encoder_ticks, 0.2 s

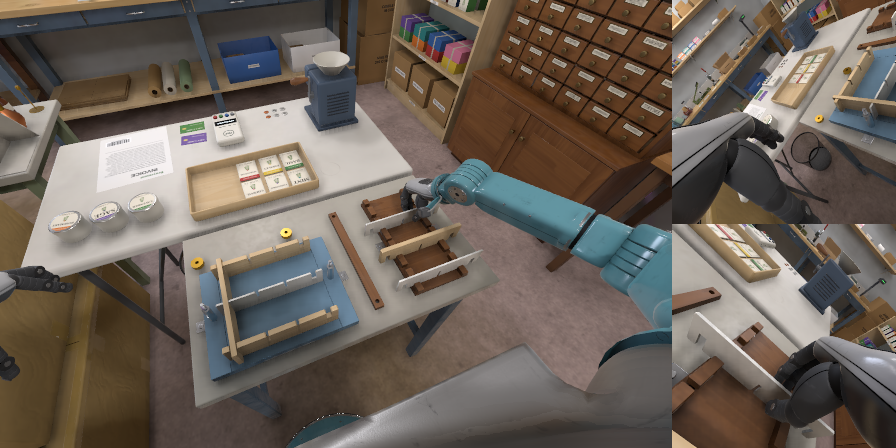R joints 28 54 -36 89 41 -46 27, 521 -391 45, 0 0 -100, 100 0 0, 18, tips 15 30 125, 24 63 125, 7 63 126. L joints 12 34 12 132 47 -98 0, 413 313 218, 1 0 -100, -94 34 0, 96, tips 15 12 123, 21 -106 124, 4 -106 125. Torso joints 322. Base. Camera 133 -27 621, 58 -22 -79, -36 -93 0
2367,2664,1633,3058,2510,1520,2355,18,15,30,125,24,63,125,7,63,126,2190,2432,2186,3547,2585,931,2048,96,15,12,123,21,-106,124,4,-106,125,322,0,0,2048

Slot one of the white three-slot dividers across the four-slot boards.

2367,2664,1634,3059,2509,1520,2356,13,15,34,125,24,60,125,7,60,126,2190,2432,2186,3547,2585,931,2048,96,15,12,123,21,-106,124,4,-106,125,322,0,0,2048
